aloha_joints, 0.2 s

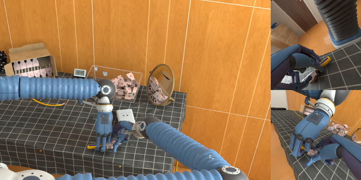R joints 88 69 -102 109 109 -26 1, 652 -295 642, -20 46 -87, 88 47 4, 27, tips 16 11 144, 15 72 142, 6 34 82, -8 24 71. L joints 84 -1 -90 68 112 -88 -90, 644 -239 634, -3 8 -100, 93 36 0, 11, tips 14 -27 145, 24 -54 142, 6 -52 142, -9 -36 58. Torso joints 218. Camera -521 -616 1936, 76 15 -64, 22 -97 3
[1.464, -0.012, -1.573, 1.191, 1.958, -1.544, -1.575, 0.09, 0.014, -0.027, 0.145, 0.024, -0.054, 0.142, 0.006, -0.052, 0.142, -0.009, -0.036, 0.058, 1.534, 1.209, -1.788, 1.905, 1.898, -0.450, 0.017, 0.23, 0.016, 0.011, 0.144, 0.015, 0.072, 0.142, 0.006, 0.034, 0.082, -0.008, 0.024, 0.071, 0.218]

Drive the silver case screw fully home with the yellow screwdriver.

[1.464, -0.013, -1.574, 1.189, 1.958, -1.546, -1.574, 0.00, 0.018, -0.055, 0.142, 0.020, -0.036, 0.133, 0.005, -0.044, 0.138, -0.009, -0.035, 0.058, 1.535, 1.211, -1.788, 1.908, 1.896, -0.450, 0.020, 0.24, 0.015, 0.010, 0.144, 0.015, 0.072, 0.142, 0.006, 0.035, 0.082, -0.008, 0.024, 0.071, 0.218]
